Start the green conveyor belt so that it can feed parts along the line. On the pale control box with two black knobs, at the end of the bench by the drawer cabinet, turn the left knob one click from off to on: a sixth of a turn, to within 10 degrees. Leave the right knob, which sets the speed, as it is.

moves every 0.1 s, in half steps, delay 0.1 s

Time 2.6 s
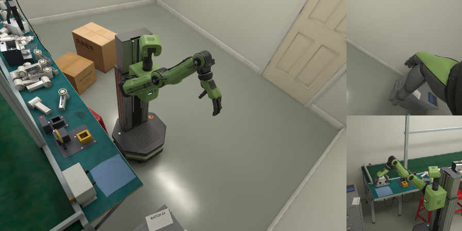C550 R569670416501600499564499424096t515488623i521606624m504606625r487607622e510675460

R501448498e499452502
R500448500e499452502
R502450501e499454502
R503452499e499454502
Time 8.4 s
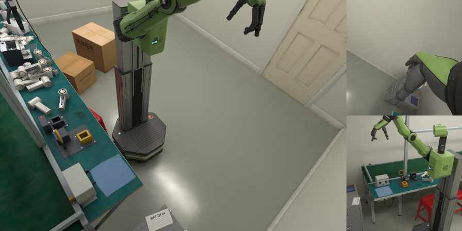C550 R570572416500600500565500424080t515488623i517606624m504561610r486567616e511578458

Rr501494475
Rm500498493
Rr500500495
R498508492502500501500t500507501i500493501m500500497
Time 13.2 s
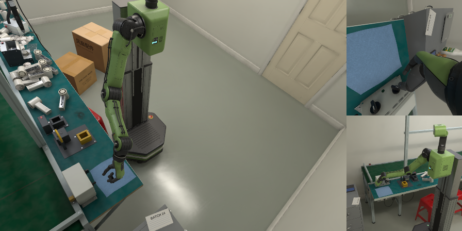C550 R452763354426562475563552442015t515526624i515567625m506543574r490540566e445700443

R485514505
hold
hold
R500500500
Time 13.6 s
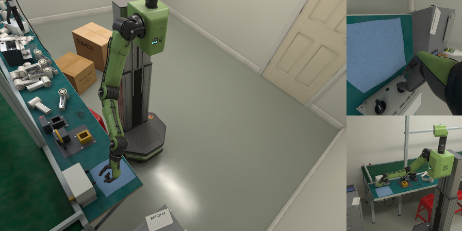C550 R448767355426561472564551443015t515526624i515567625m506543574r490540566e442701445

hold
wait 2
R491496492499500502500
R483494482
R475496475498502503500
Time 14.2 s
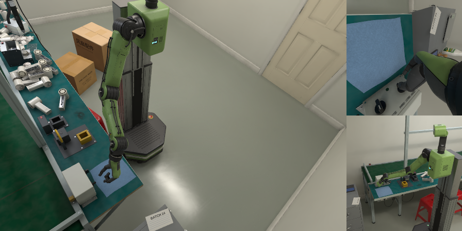C550 R447767354426561471564551443015t515526624i515567625m506543574r490540566e442700444

R471500475
R471504479501502503500
R476504485
R485504490499500502500
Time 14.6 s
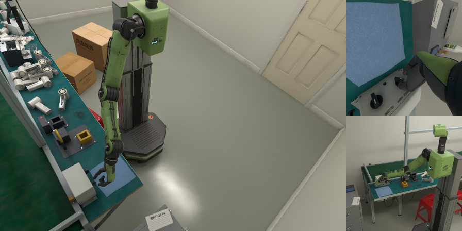C550 R441767349424559472562552441015t515526624i515567625m506543574r490540566e444697440

R488504493
hold
hold
hold
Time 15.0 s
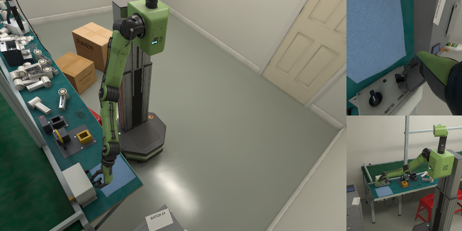C550 R438767348424559472562552441015t515526624i515567625m506543574r490540566e445696438

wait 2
Rt500505500i500496500
hold
Rt500505500i500496500
Rt500504500i500496500
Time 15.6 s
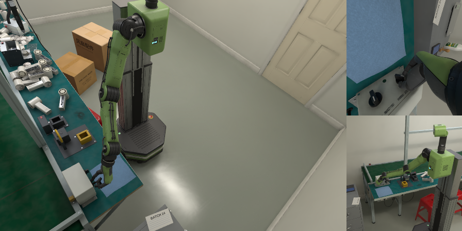C550 R438767348424559472562552441010t515529624i515564625m506543574r490540566e445696438

Rt500504500i500496500
Rt500499500i500495500
Rt500499500i501495500
Rt500502500i500499500
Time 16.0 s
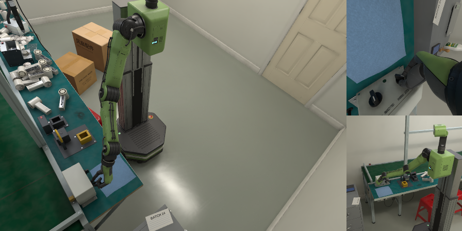C550 R438767348424559472562552441005t515532625i516560626m506543574r490540566e445696438

Rt501507498i501495498m500500499r500500499
Rt501509498i501494498m500500497r500500497
Ri501494498
Rm500500497r500500497
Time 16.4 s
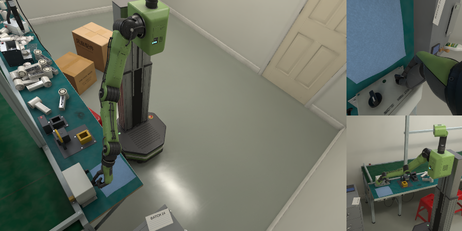C550 R439767348424559472562552441000t516535624i516558625m506544572r490540564e445696438

Rm500500497r500500497
Rm500500497
Rt500505498i501494498m500500497r500501498
R497500501497500498500t500504499i501495499m500500497r500501498
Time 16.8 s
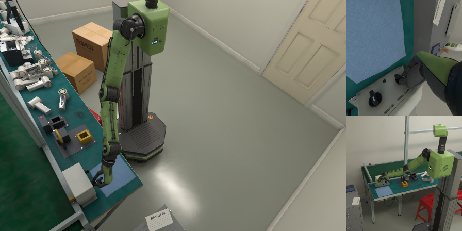C550 R439767348424559472562552441000t516536624i516557625m506544569r490540561e445696438

R497500501492500495500
R496500502483500489500t500505499i501494498r500501499
R492500505477500483500t500507498i500493497m500501499r500501499
R491500506475500480500t500508498i501492497m500501498r500501498
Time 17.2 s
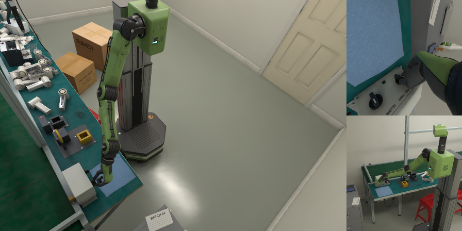C550 R439767348427560467564544437000t515536624i516557625m507544566r490542559e441698441

R492500505475500475500t501509497i502490496m500501498
R492500505477500473500t501509497i502489496m500500498r500501498
R491500504478500472500t501511496i502488495
R490500505480498471500i501488496m500500499
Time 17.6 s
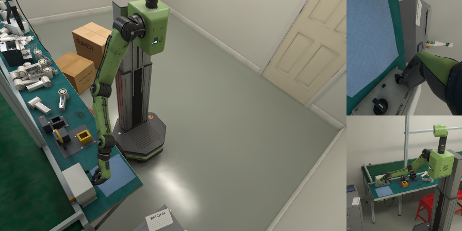C550 R438767349438566456570520432000t516536624i516557625m507545564r490543556e431699448

R490502505483496470500
R490502505484494469500m500500499
R490502505484492469500
R491504504488490471500
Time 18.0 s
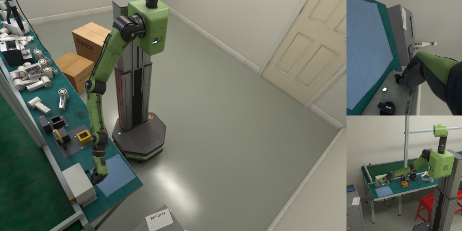C550 R437767349455571446574496433000t516536624i516557625m507545563r490543556e423698452

R491504504488490474500
R491506504488490474500
R493506503490490475500
R493506503491490478500t498511496i502489496
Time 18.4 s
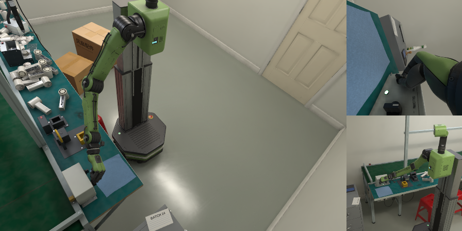C550 R436767350473573437576476439000t517536624i516557625m507545563r490543556e419697454

R493508503488490481500
R494508501489492484500
R496508500491494487500t499507498i501492497
R498508499494496491500t499505499i501493498m500500502r500499502
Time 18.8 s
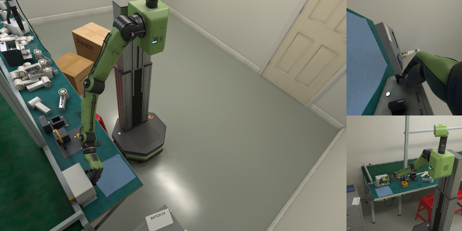C550 R436767350487571431575462446000t516536623i516558625m507545563r490543556e421698453

Rm500499503
R499506497m500499504r500499503
hold
hold
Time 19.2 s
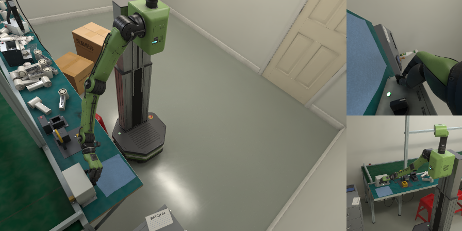C550 R436767351489570429575459448000t516536624i516559626m507544566r490542559e423698452

Rt500504499i501494498m500500501r500499501
Rt500498500i501500499m500500502r500499503
Rt500492501i500507500r500499505
Rt499489501i499509500m500500502r500499505
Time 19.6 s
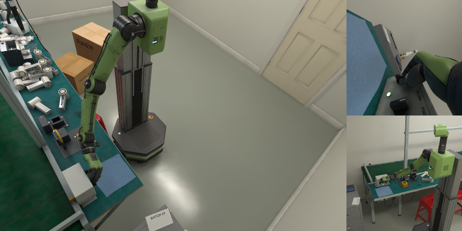C550 R436767350489570429575459448003t516535623i516561625m507544569r490541562e423698452

Rt499489501i499508500m500500502r500499504
Rt498491501i499504500m499500502
Ri500501500m499500502
R499500502t498494500m500500502
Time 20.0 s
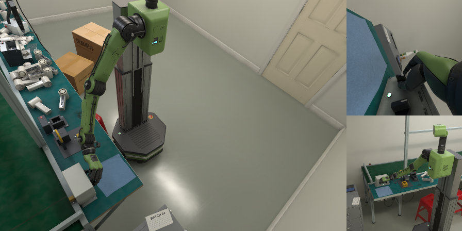C550 R436768350490570429575459448015t516526624i515569626m506544571r490540566e423698452

R500498504501498498500t497495500m500500502
R504494509504498500500m500500502
R508486517508496503500m500500502
R513476527511494502500t499501500
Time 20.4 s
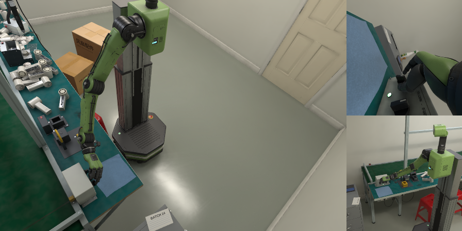C550 R436767351490571431575460448020t514521624i515569626m506543573r490540566e421698453

R522466537514494504500t501503500
R529454544519496507500t501504500
R533442549521498508500
R535430550518498509500
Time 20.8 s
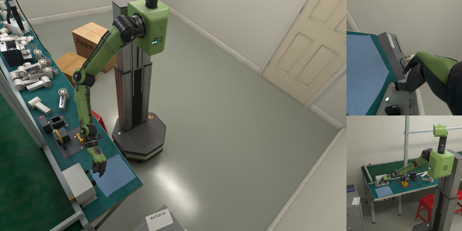C550 R441759360489579439578469446017t515524624i515569626m506543574r490540566e408692459

R533430545515496507500
R528438534512496503500
R519458522508498503500
R511480509
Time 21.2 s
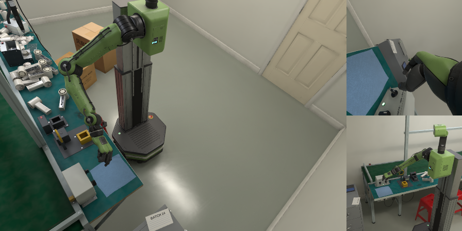C550 R447746368486584447581478445016t515525624i515569626m506543574r490540566e395676457

hold
hold
hold
hold
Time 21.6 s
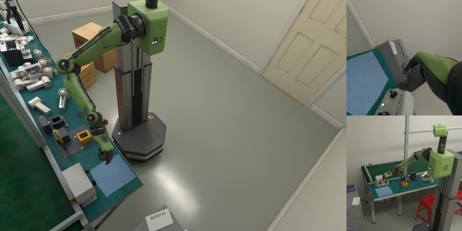C550 R448745369486584448581479445016t515525624i515569626m506543574r490540566e394673456

hold
hold
hold
hold
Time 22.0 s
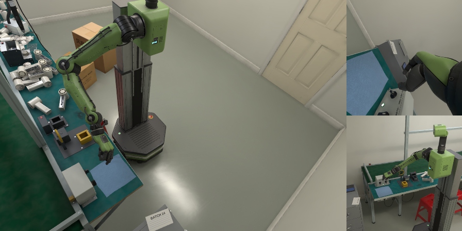C550 R448745369486584448581479445016t515525624i515569626m506543574r490540566e394673456

hold
hold
hold
hold
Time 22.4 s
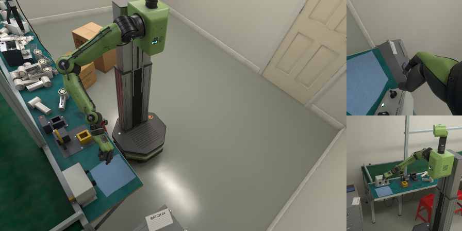C550 R448745369486584448581479445016t515525624i515569626m506543574r490540566e394673456

hold
hold
hold
hold
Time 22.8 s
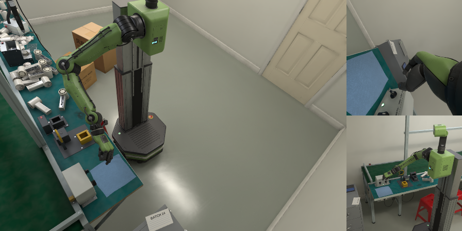C550 R448745369486584448581479445016t515525624i515569626m506543574r490540566e394673456

done
